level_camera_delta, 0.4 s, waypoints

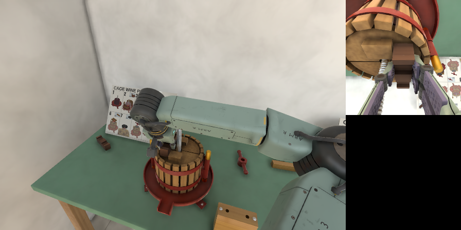R -20 390 455, 15 86 48, -95 0 30, 29. Base. Camera 615, 0 51 86, 100 0 0

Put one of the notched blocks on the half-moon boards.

R500506500500500500471
